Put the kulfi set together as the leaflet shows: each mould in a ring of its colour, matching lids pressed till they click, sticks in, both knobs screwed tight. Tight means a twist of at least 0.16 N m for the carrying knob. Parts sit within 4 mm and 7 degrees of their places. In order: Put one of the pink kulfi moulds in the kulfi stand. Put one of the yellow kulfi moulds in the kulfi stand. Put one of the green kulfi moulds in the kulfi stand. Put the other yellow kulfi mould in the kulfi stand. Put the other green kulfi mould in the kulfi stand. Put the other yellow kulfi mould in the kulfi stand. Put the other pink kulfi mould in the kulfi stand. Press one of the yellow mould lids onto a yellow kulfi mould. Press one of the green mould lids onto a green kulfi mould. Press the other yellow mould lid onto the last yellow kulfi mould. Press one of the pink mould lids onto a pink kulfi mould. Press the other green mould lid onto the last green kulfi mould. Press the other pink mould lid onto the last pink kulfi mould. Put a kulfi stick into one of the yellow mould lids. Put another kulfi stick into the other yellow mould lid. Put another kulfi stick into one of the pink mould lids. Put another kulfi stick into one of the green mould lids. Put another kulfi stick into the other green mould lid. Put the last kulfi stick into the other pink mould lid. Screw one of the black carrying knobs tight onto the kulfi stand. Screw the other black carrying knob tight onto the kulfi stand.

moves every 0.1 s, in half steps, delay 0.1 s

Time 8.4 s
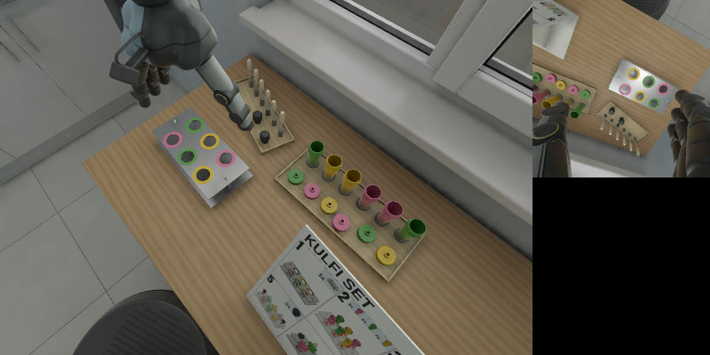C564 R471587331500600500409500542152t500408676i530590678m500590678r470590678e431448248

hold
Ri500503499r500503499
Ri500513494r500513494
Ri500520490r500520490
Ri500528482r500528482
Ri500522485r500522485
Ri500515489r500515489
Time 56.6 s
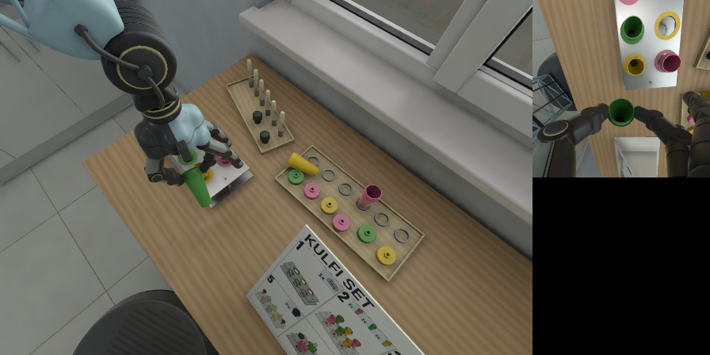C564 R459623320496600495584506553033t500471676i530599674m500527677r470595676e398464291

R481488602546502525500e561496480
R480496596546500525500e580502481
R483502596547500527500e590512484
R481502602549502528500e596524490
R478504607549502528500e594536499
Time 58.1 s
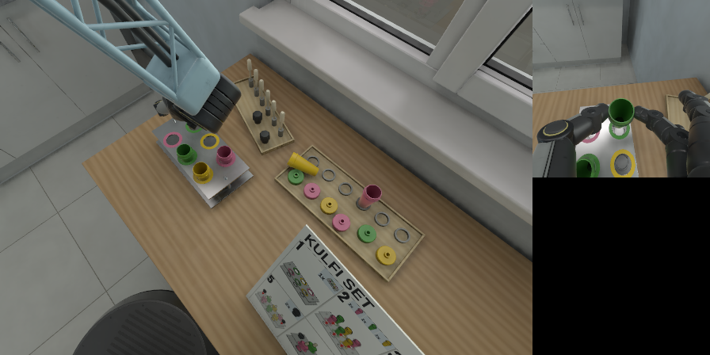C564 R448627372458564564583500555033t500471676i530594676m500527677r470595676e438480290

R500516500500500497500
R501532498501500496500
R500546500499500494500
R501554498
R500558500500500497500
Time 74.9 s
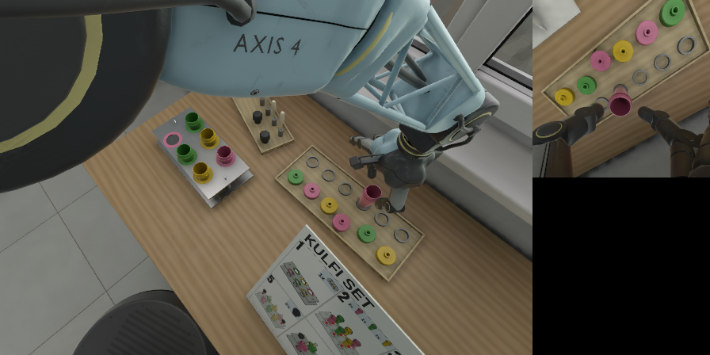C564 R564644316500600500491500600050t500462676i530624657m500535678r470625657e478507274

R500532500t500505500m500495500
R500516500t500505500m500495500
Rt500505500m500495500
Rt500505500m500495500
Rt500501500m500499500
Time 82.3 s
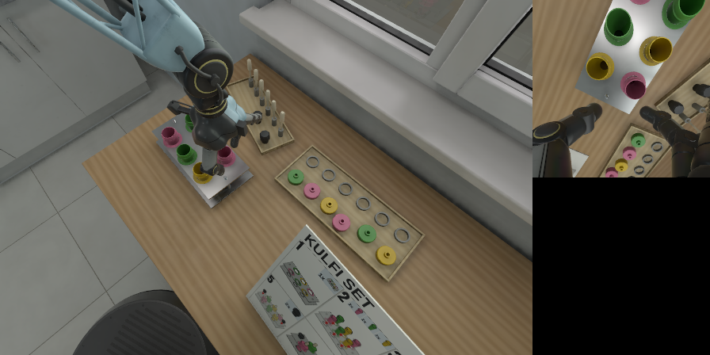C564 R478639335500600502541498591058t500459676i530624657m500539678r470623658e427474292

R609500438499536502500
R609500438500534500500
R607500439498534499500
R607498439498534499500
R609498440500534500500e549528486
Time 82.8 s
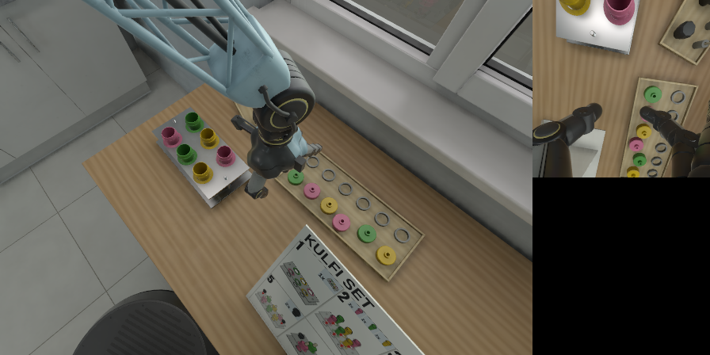C564 R507639318500600501567499574058t500459676i530624657m500539678r470623658e442479287

R609500438500536500500
R607500439500536500500
R607500439500534500500
R609500438500534497500
R609502438500534497500
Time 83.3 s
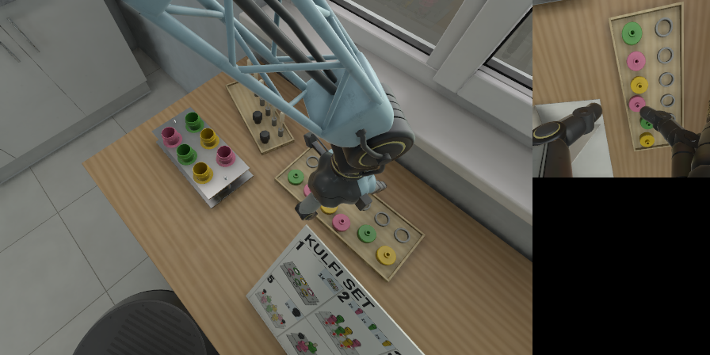C564 R536639302499600501587500548058t500458676i530625657m500539678r470623659e457487282

R607504439501534498500
R606520441500534500500e562564483
R600542443500532500500
R580568457500526500500
R560580464500518497500
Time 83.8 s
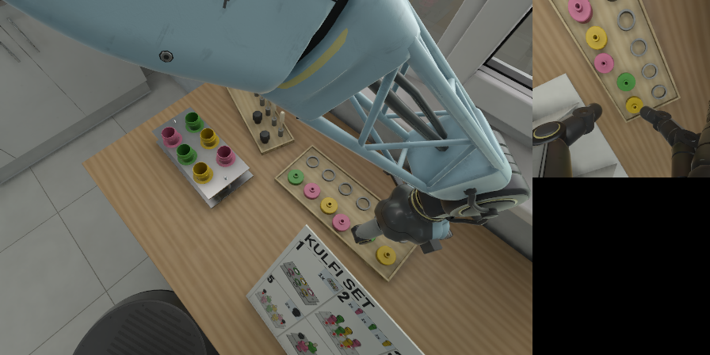C564 R564643287499600500598501519058t500458676i530625657m500539678r470623659e473503277

R534568480500510497500
R515546493
R502520501502502497500
R500506500
hold
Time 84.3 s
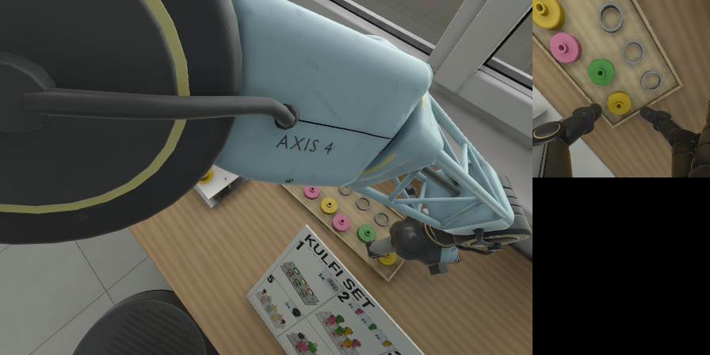C564 R573658282499600500600500510058t500458676i530625657m500539678r470623659e482517275

hold
R497516498498500499500t500502500m500498500
R493532495t500505500m500495500
R495540497
R498534499t500505500m500495500
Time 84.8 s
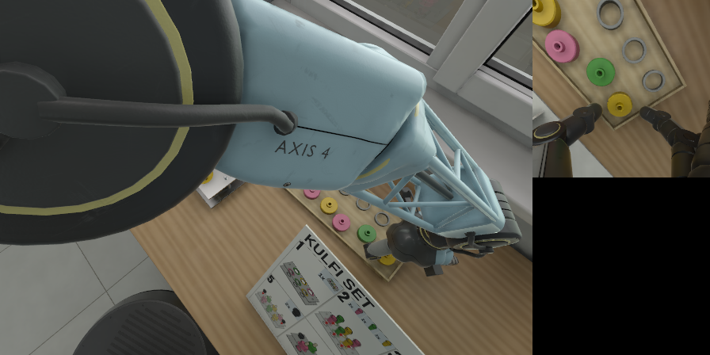C564 R572661281500600500600500509055t500460676i530625657m500538678r470623659e482519275

R500520500t500505500m500494500
Rt500505500m500494500
Rt500505500
Rt500506500m500494500
Rm500493500
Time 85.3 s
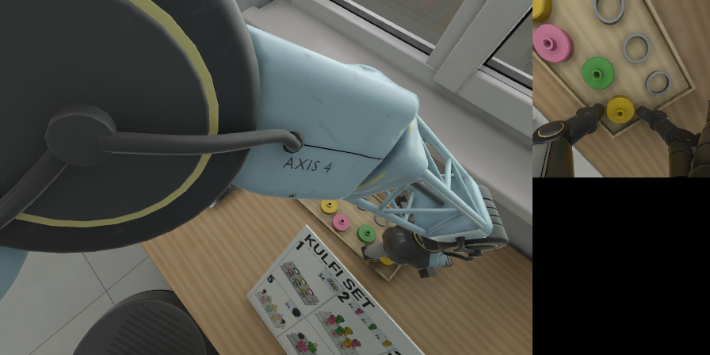C564 R572665281501600500600499509046t500464676i530625657m500534679r470623659e483521275

R497504500t500506499m500493499
R497492500t500506499m500493499
R496472502t500503499m500495498
R485436511t500507498i500496503m500489497r500499501e475454511
R469408522499498502500t500511497i500493506m500482495r500495504e457430519
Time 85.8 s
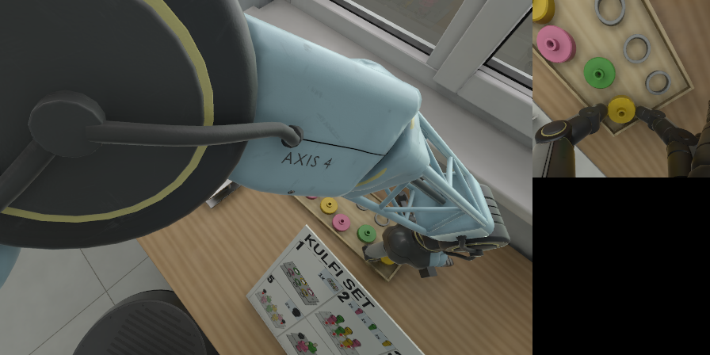C564 R572663281501600500600499509040t500467676i530625657m500531679r470623659e482519275

R445394539t500513496i500493506m500480494r500491507e436412528
R423396553499498502500i500492506r500491507
R406410566i500492506r500492506
R398426570499496502500i500492506r500492505
R394456572i500492505r500492505
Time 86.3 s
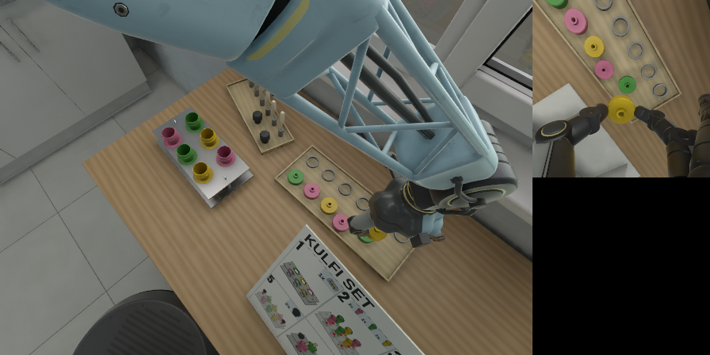C564 R556638292501600500599499511038t500468676i530614665m500530678r470613666e465497281

R393482574499498502500i500492505r500492505
R395498575499498502500i500492505r500492505
R396500573499496502500i500492505r500493504e429478538
R397500572499496502500e429480538
R397500572e430482533
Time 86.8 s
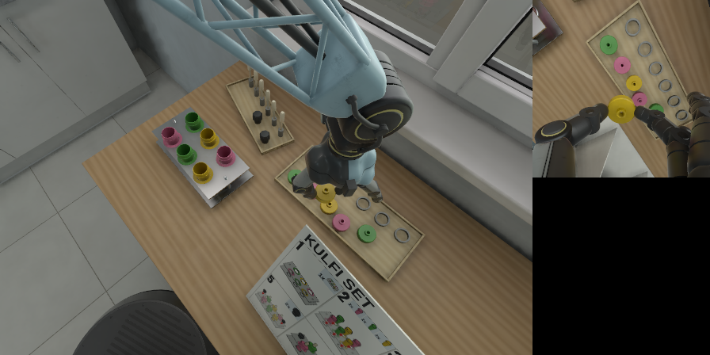C564 R529632311501600500599499513038t500468676i530603673m500530678r470602674e445485290

R397500572499496502500r500498501e430484529
R396500570e431486527
R396500573e431488527
R397500572502498501500e430490526
R398502570502496501500
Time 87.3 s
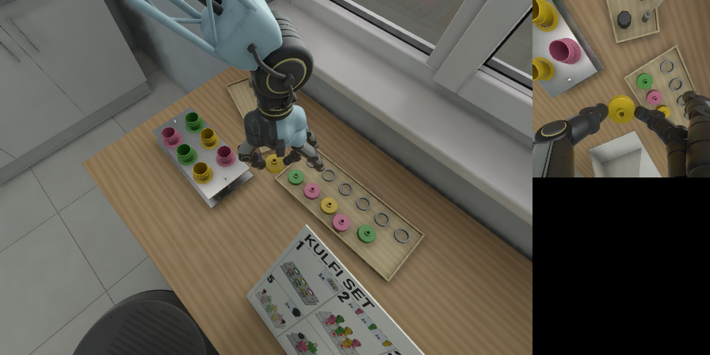C564 R502632330501600499599500516038t500468676i530599675m500530678r470599675e427480298

R398500570
R397500572499496502500
R397500572499496502500
R405502567
R415502560500498500500
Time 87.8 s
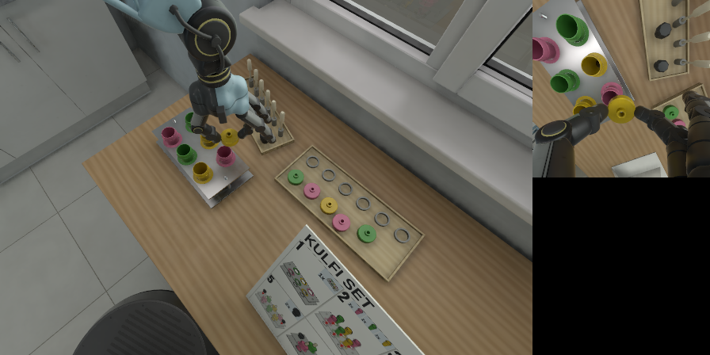C564 R474632349500600499598500519038t500468676i530599675m500530678r470599675e408479304

R436510545
R456520530502498501500
R481530513e491520516
R495530504e497520515
R497520500e501512508
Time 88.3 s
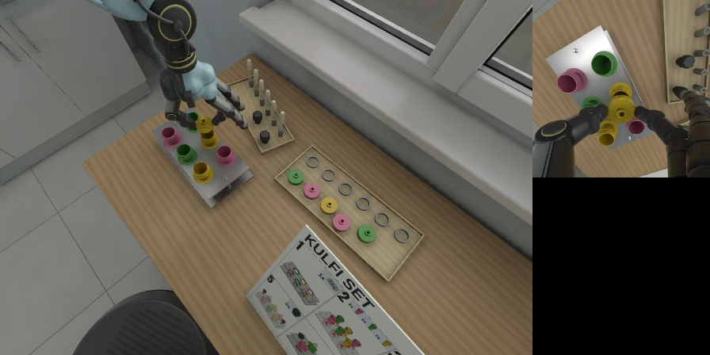C564 R460636359500600499598500520038t500468676i530599675m500530678r470598675e399483308

R500506500e504502501
Re501498498
hold
R500502500
R500510497501500498500
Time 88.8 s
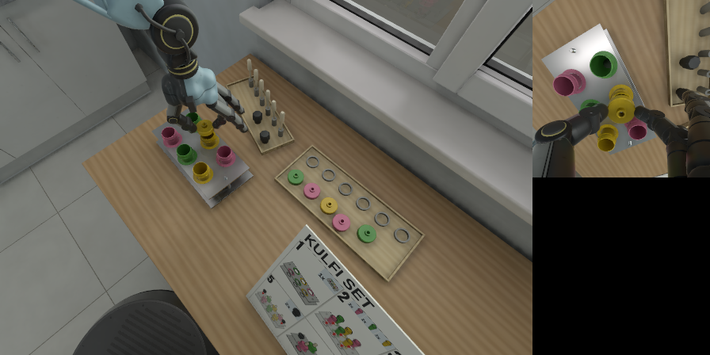C564 R459639359500600500598500520038t500468676i530599675m500530678r470598675e399484309

R501522496
R500526497
R500526500502500501500
R500520500
R501516498
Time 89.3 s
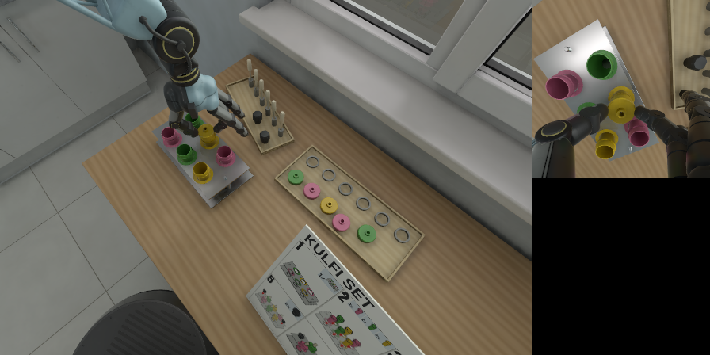C564 R459644359500600500598500520038t500468676i530599675m500530678r470598675e401487310

R500510500
R500508500
hold
hold
hold
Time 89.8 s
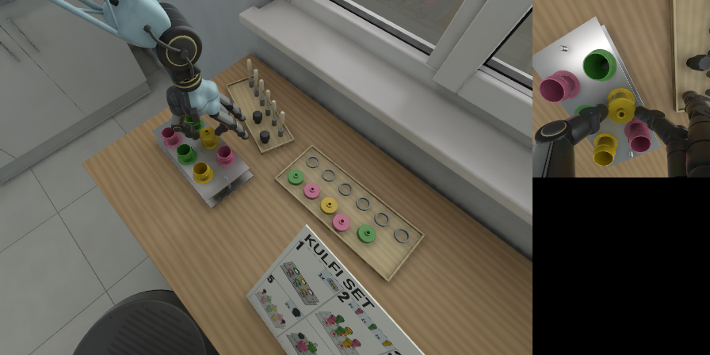C564 R459646359500600501598500520038t500468676i530599675m500530678r470598675e402488311

R498504499t500519494i500501499m500471489r500500499
R500506500t500527490m500459482
R500510500t500528489i500500499m500459481r500499500
R500514500i500498501r500498501
R500518500i500496502m500459482r500497501
R500520500
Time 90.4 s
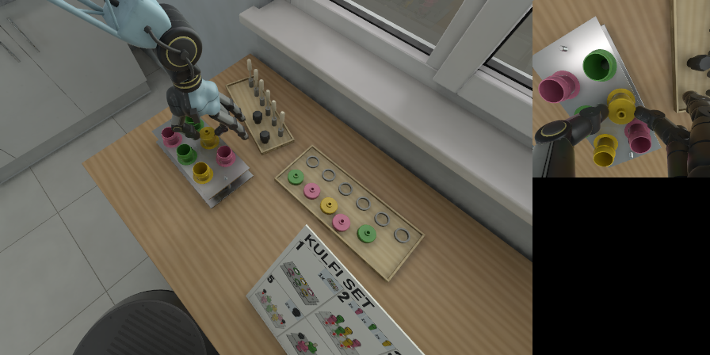C564 R459647359500600501598500520037t500469675i530599674m500529678r470597675e402488311

hold
hold
R500508500t500521494i500499500m500468488
R498502499t500507498m500488497
R500502497t500499500i500501500m500499500
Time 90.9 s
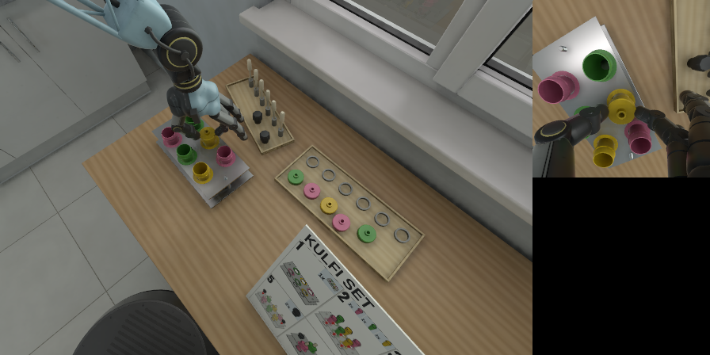C564 R459647359500600501598500520037t500469675i530595676m500530678r470595676e402488311

Rm500501500
R500502500t500499500
R500500500
R500486500t500497500i500501499m500502500r500502499
R501468498t500492500i500510494m500507500r500511495
R506438499500496500500t500489500i500515491m500509500r500520489
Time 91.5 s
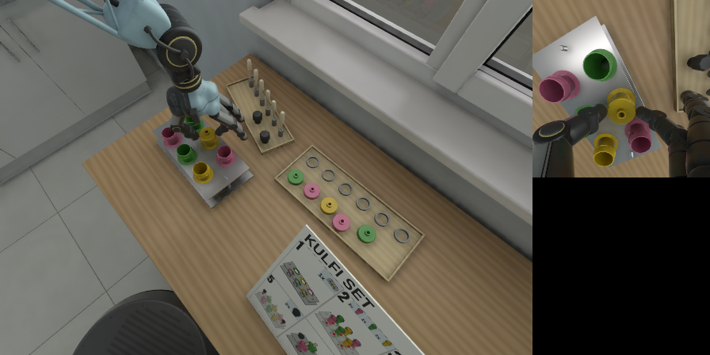C564 R459646359500600501598500520043t500466675i530597676m500532678r470595676e402488311

R513420495500492500500t500493501i500516490m500506500r500517490
R538424485498478499500t500497501i500516489r500516489
R560446474498464499500i500514490r500512491
R588472467499450502500i500510492r500509493
R603490458499440502500i500506495r500506495
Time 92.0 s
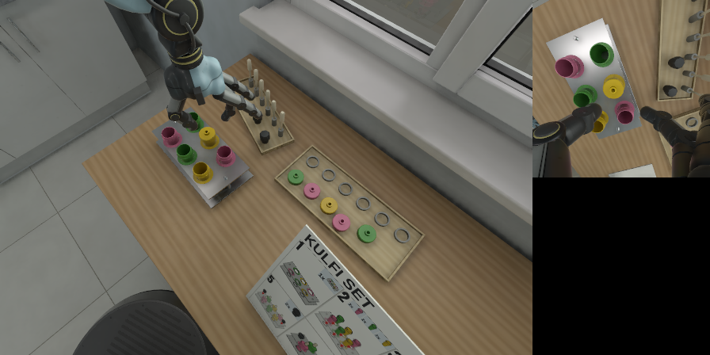C564 R464630356501600501595499531058t500458676i530616664m500540678r470616663e404477303

R611500454498434499500
R613500455500432500500
R613498455500432500500e592510468
R614500454500434500500
R607502456500438500500
